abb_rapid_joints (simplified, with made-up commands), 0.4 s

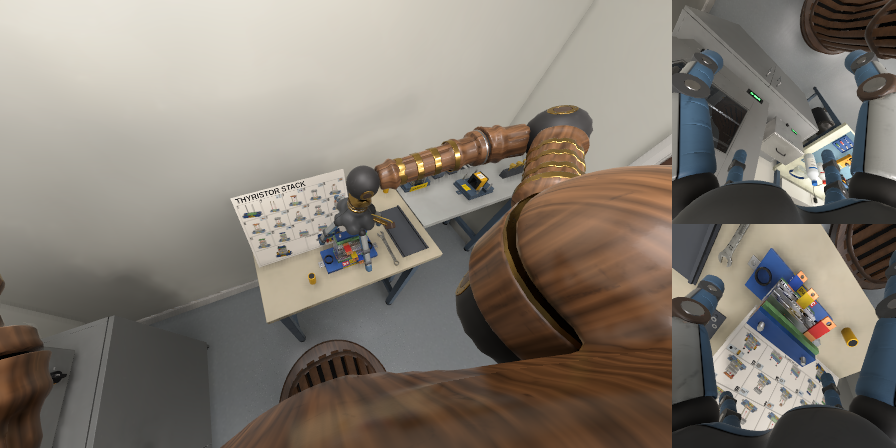R joints 62 89 -112 139 64 -76 -8, 483 -240 180, 14 -2 -99, 2 100 -1, 195, tips 0 -109 180, 145 0 159, 0 108 179, -144 0 160. L joints 7 110 59 143 -126 -91 -66, 128 526 514, 0 0 -100, 0 -100 0, 195, tips 0 110 179, 110 0 179, 0 -110 179, -110 0 179. Torso joints 474. Base. Head -22 55. Camera 103 -28 848, 53 -22 -82, -38 -93 0
T_ROB_R: MoveAbsJ [62.4,88.9,-111.8,138.9,63.8,-76.1,-8.1], v10, fine, tool0;
T_ROB_R: g_MoveTo 195.4;
T_ROB_R: Set_thumb [0.0,-108.7,179.5];
T_ROB_R: Set_index [144.6,0.0,158.7];
T_ROB_R: Set_middle [0.0,108.0,179.2];
T_ROB_R: Set_ring [-143.9,-0.1,159.5];
T_ROB_L: MoveAbsJ [6.9,110.3,59.2,142.8,-126.3,-90.9,-65.6], v10, fine, tool0;
T_ROB_L: g_MoveTo 195.4;
T_ROB_L: Set_thumb [0.0,109.8,178.8];
T_ROB_L: Set_index [109.8,0.0,178.8];
T_ROB_L: Set_middle [0.0,-109.8,178.8];
T_ROB_L: Set_ring [-109.8,0.0,178.8];
Set_torso [474.1];
Set_base [0.0,0.0,0.0];
Set_head [-22.0,54.9];

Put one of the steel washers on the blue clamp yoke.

T_ROB_R: MoveAbsJ [62.9,89.5,-111.1,139.2,64.7,-76.2,-8.5], v20, fine, tool0;
T_ROB_R: g_MoveTo 190.1;
T_ROB_R: Set_thumb [0.0,-101.1,178.9];
T_ROB_R: Set_index [145.6,0.0,157.7];
T_ROB_R: Set_middle [0.0,103.1,178.8];
T_ROB_R: Set_ring [-146.0,-0.1,157.3];
Set_base [0.0,0.1,0.0];
